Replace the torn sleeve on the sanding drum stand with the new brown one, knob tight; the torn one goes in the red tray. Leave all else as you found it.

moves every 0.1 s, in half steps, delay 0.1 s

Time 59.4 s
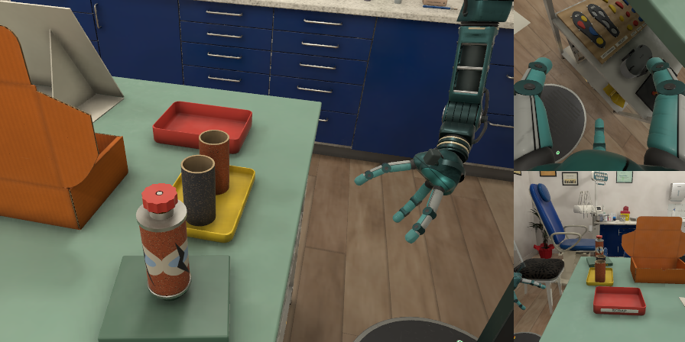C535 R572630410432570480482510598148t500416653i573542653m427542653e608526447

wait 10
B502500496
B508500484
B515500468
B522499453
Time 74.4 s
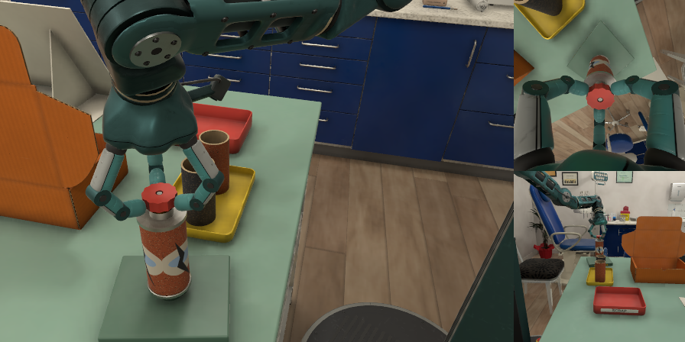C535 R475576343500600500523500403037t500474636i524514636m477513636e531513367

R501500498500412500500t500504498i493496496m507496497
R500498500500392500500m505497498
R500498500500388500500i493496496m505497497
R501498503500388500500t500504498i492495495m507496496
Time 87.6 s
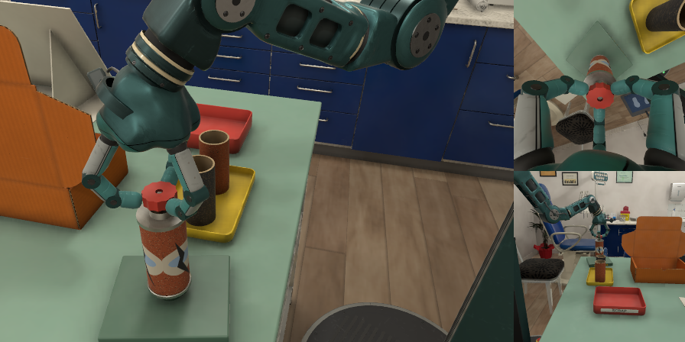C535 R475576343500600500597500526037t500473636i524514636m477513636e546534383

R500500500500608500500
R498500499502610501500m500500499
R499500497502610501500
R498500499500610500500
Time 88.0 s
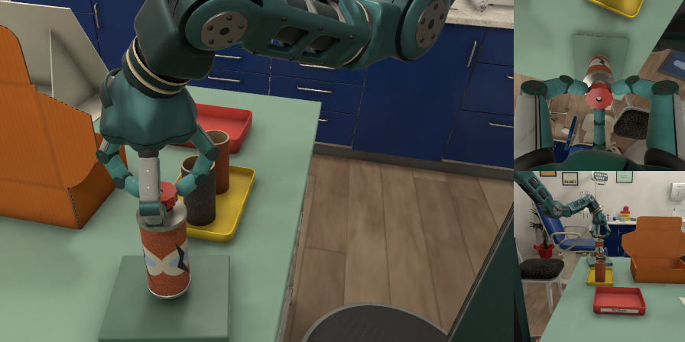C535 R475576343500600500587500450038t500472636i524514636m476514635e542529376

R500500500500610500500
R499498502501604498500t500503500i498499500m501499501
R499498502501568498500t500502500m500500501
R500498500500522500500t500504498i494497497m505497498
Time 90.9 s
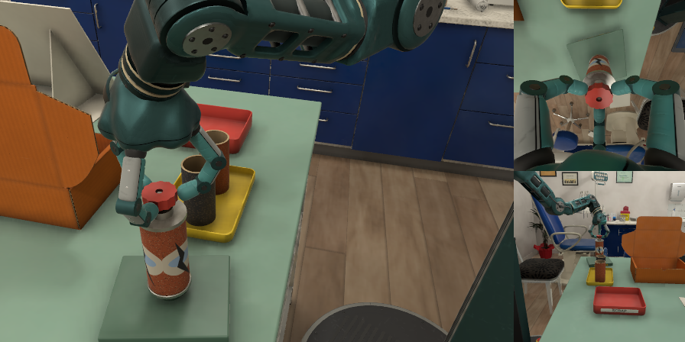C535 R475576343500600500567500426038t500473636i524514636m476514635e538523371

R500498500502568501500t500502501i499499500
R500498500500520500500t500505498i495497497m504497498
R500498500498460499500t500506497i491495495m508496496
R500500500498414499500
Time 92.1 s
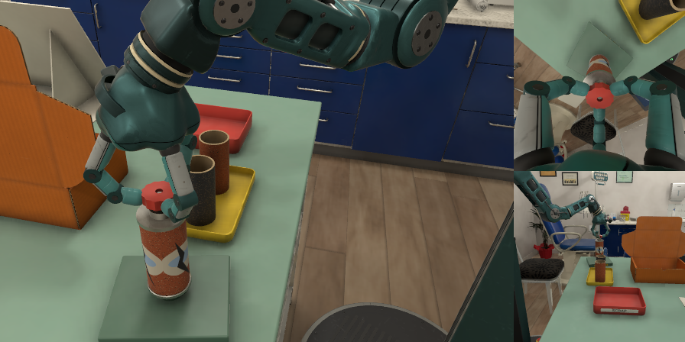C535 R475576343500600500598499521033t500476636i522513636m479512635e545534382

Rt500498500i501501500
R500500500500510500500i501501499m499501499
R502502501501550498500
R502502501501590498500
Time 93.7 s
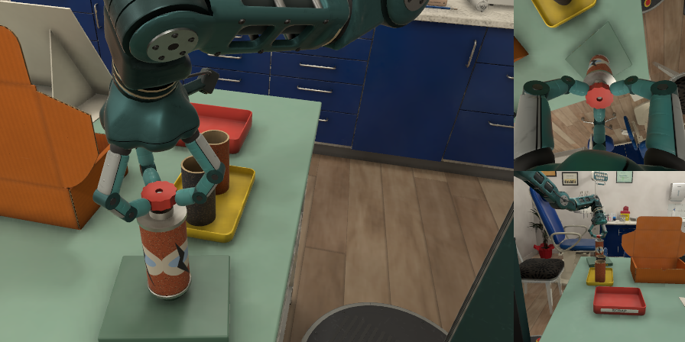C535 R475576343500600500552500415034t500475636i522513636m479512635e535520369

R500498500499388502500t500504498m504498498
R502500501499388502500t500505498i493496496m505497497
R502498501500388500500t500506497i492495495m506496496
R499498502500394500500t500504497i494496496m505497497
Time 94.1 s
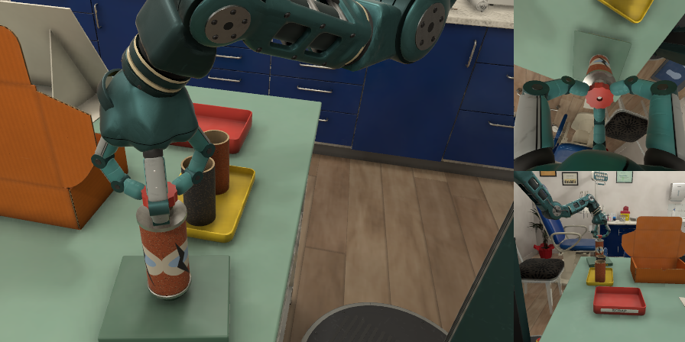C535 R475576343500600500598500481034t500475636i522513636m479512635e544531378

R499498502499430502500t500501499i498499499m502499499
R499498502499472502500t500499500i501500500m499500500
R499498502500496500500t500498500i501501500m499501500
R499500502500512500500i501501500m499501500
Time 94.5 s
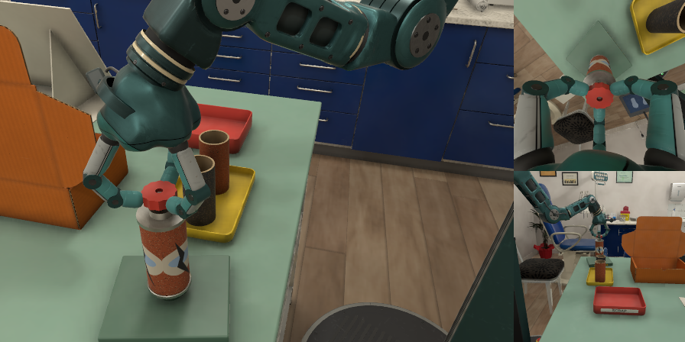C535 R475575343499600500594500533035t500474636i523513636m478513635e546534383

R500500500499550497500t500499500
R502500501499588497500
R500500500500606500500
R499500497502610501500
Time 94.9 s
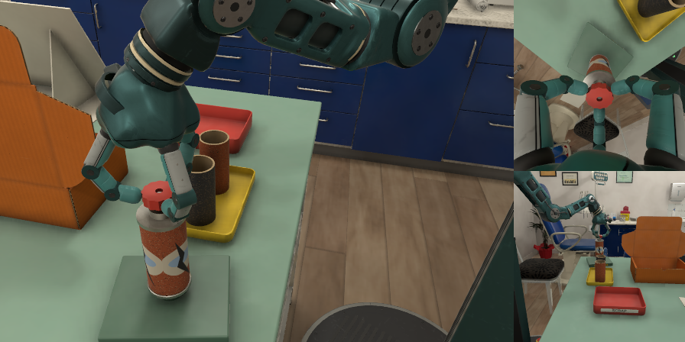C535 R475575343501600499600499499038t500473636i524514636m476514635e545533380

R499500497502612501500
R500500500502610501500
R500500500500610500500
R500498500501602498500t500500501i498499500m501499501
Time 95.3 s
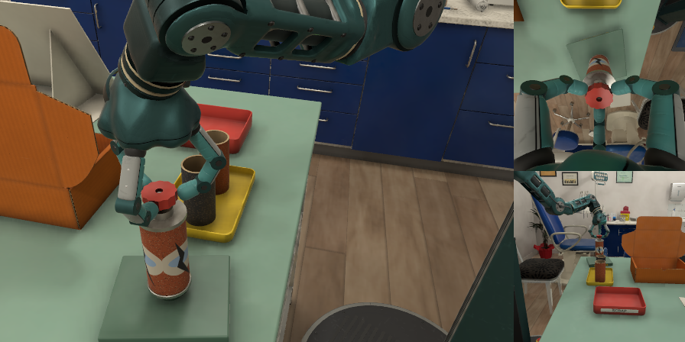C535 R475576343500600500567500426038t500473636i524514636m477514635e538524371

R499498502501568498500t500502500m501499500
R499498502500520500500t500505498i494497497m505497498
R500500500500460500500t500507497i491495495m508495496
R501500498500412500500t500505498i493496496m506496497
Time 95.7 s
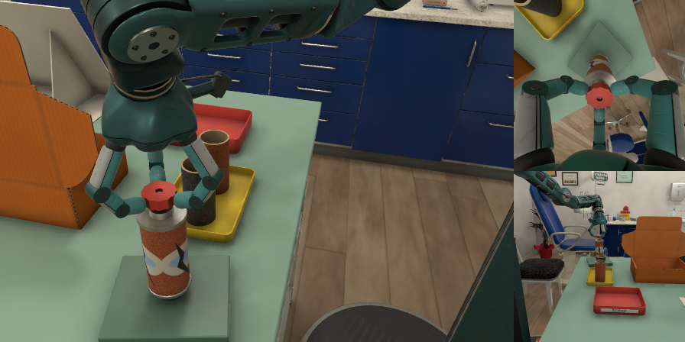C535 R475575343500600500524500403036t500474636i523513636m477513636e531513367

R500498500500392500500
R500498500500388500500t500506498i492496497m506496497
R500500500499388502500t500506497i491495496m508496496
R500500500499388502500t500507497i490494495m509495495
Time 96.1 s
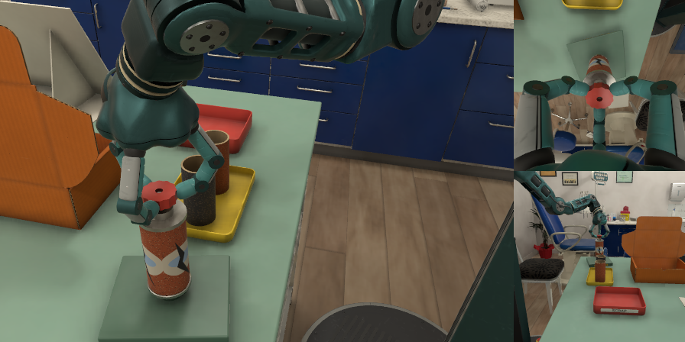C535 R475575343501600500582499443034t500475636i522513636m479512635e540526373

R502500501500388500500
R500498500500394500500
R499498502499434502500i491495495
Rt500506497m508496496
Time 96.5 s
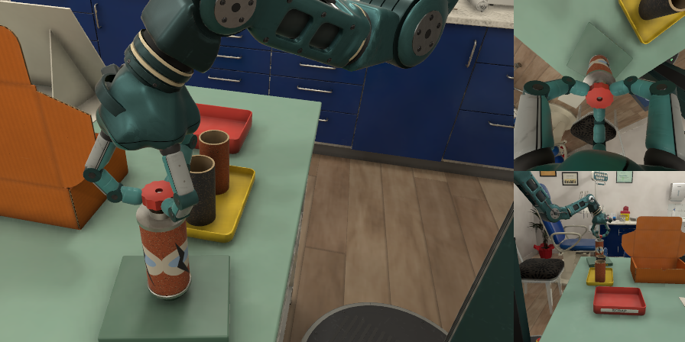C535 R475575343500600501598499521033t500475636i522513636m479512635e545534382

hold
R500500500500500500500t500504498i493496497m506497497
Rt500503498i495497497m504498498
Rt500502499i496498498m503498498
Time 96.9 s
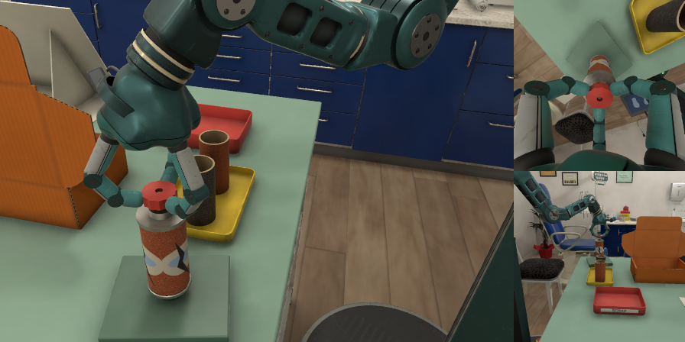C535 R475575343499600500595501531033t500475636i522513636m478512636e546534383

R500500500501498498500t500501499i498499499m501499499
R500500500501496498500t500499500i500500499m501500500
Ri501500500m499500500
R500500500500510500500t500498500i501501500m499501500
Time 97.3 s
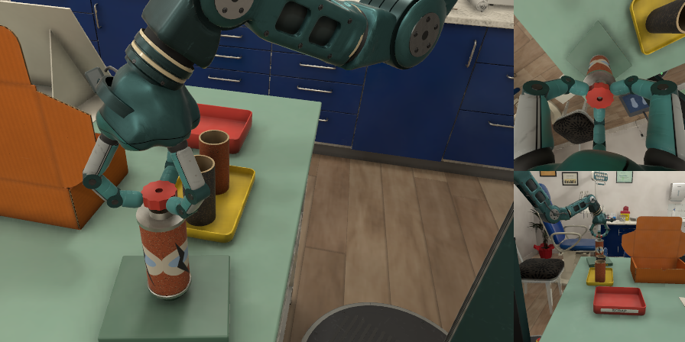C535 R475575343500600500595500533036t500474636i523513636m478513636e545534383

R500500500500550500500
R500500500500588500500i501501500m499501500
R500500500500606500500
R498500499500610500500t500499500
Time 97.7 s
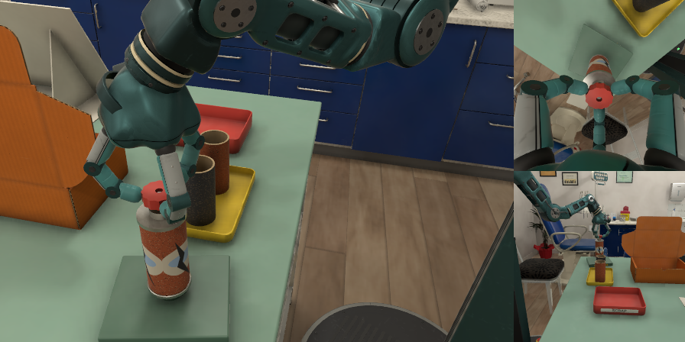C535 R475575343500600500599500489039t500472636i524514636m476514636e545533380

R499500497500610500500
R500498500502610501500
R500498500503610499500
R498498499500604500500t500503500i498499500m502499500
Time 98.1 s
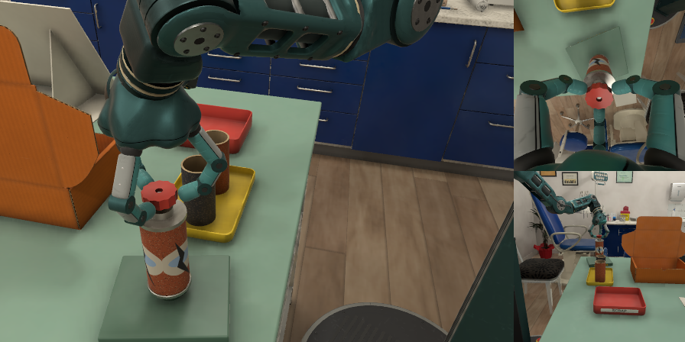C535 R475575343500600500559500419040t500472636i525514636m476514636e538524372

R499498502500568500500t500501500m501499500
R499500502501520498500t500504499i495497498m504497498
R500500500500460500500t500506498i492495496m507496496
R501500498500412500500t500505498i493496496
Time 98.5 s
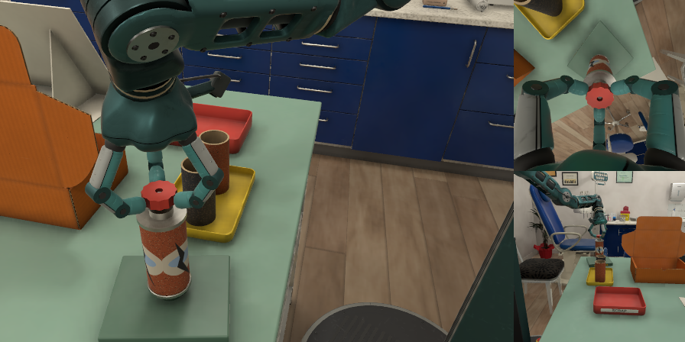C535 R475575343501600500528500404036t500474636i523513636m478513636e531513367

R502498501500392500500i493496496
R502498501500388500500t500505497i492496495m506497497
R500500500499388502500t500506497i491495495m507496497
R499500502499386502500m507496496
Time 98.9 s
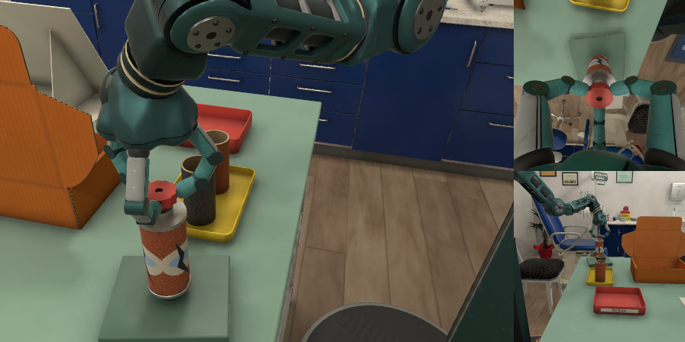C535 R475575343501600501587499452034t500475636i522513636m479512635e540526373

R501498503497386501500t500506497
R499498502499396502500t500504497i493496496m505497497
R499498502499432502500t500502499i498499499m502499499
R499498502500472500500t500499500i501500500m499500500
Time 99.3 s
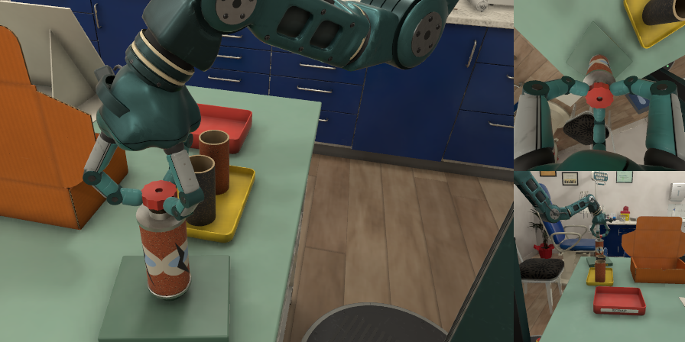C535 R475575343500600501596500527034t500475635i522513636m479512635e545534382

Rt500499500i501501500
R499500502498510499500t500498500i501501500m499501500
R500500500498550499500
R502500501500590500500
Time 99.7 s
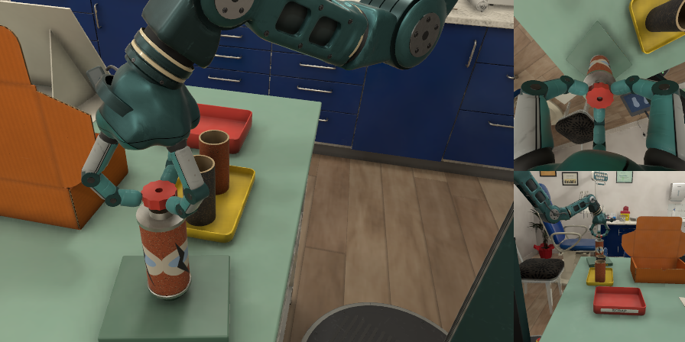C535 R475575343500600500597500526038t500473636i524514636m477513636e545534383

R500500500500606500500
R499500497500610500500
R499500497503612499500m501499499
R498500499503610499500
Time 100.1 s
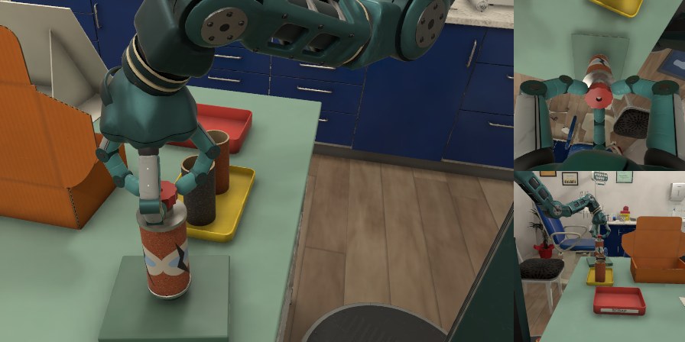C535 R475575343500600499587500450038t500472636i524514636m477514635e542529376

R498498499500610500500m499500500
R499498502500602500500t500503500i498499500m499501501
R499498502502568501500t500502500i498499499m501500500
R500498500500522500500t500504498i494497497m505497498
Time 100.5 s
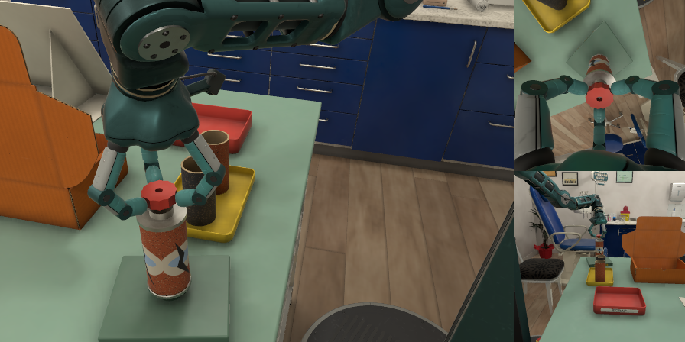C535 R475575343500600500528500404037t500473636i524514636m476514635e533516368

R501500498498462499500t500506497i491495495m509495496
R501500498500412500500t500504498i493496496m506496497
R500498500500390500500t500504499i493496497m505497498
R500498500500388500500t500505498i492495496m506497497
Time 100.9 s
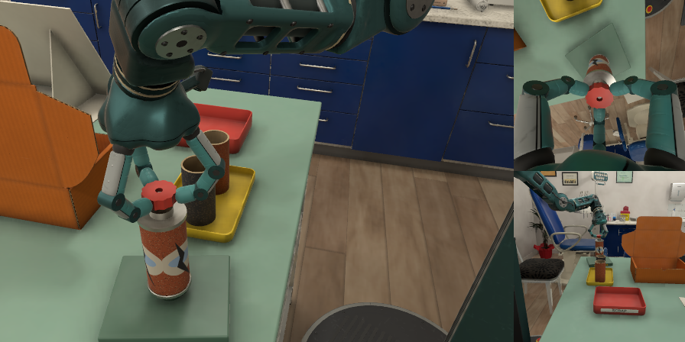C535 R475575343500600500561500421034t500475635i522513636m479512635e535520369

R500500500499388502500t500506497m507496496
R500500500499388502500t500507497i490494495m508495496
R502498501500388500500
R499498502500394500500t500505498i493495496m506496497
